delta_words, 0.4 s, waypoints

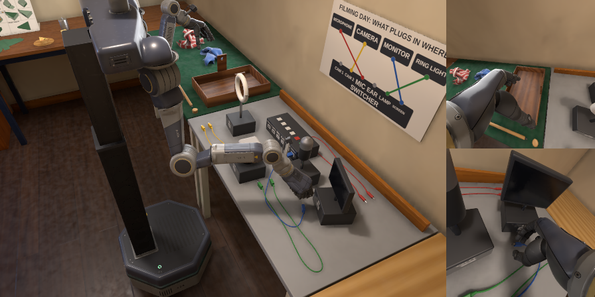R 277 931 794, 8 98 18, 88 2 -47, 23, tips 15 28 124, 23 66 125, 6 66 125, -10 40 66, -22 39 60. L -95 650 1513, 36 91 -21, -51 0 -86, 96, tips 15 12 123, 21 -106 124, 4 -106 125, -13 -107 122, -28 -104 102. Base. Camera 1011, -1 67 75, 100 1 0

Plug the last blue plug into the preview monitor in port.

R right 10 down 27 near 32 tipaway 1 ccw 6 tipright 1t500500500i500500500m500500500r500500500l500500500 L right 0 B500500500
